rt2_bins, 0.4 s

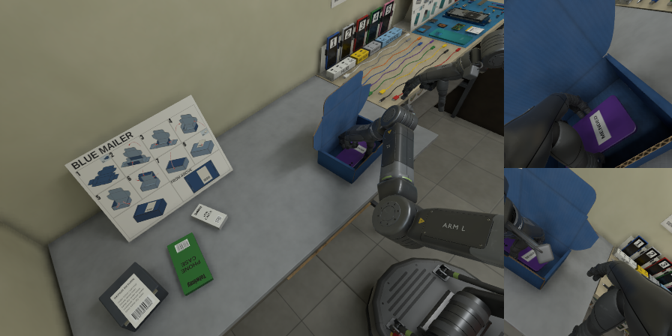R 461 -223 953, 2 9 -100, 99 14 4, 96, tips 15 -11 124, 24 104 125, 6 104 125, -10 40 66, -21 39 59. L 537 -19 822, 0 6 -100, -100 -8 -1, 67, tips 14 -6 125, 24 -89 125, 7 -89 125, -10 -43 56, -22 -42 51. Base. Camera 177 598 1575, 57 -31 -76, -62 -78 -14

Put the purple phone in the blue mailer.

0 128 128 128 128 128 128 0 128 128 128 128 128 128 128 128 128 128 128 128 128 128 128 129 128 125 128 128 128 116 128 128 128 128 128 128 128 128 128 128 128 128 128 128 128 128 128 128
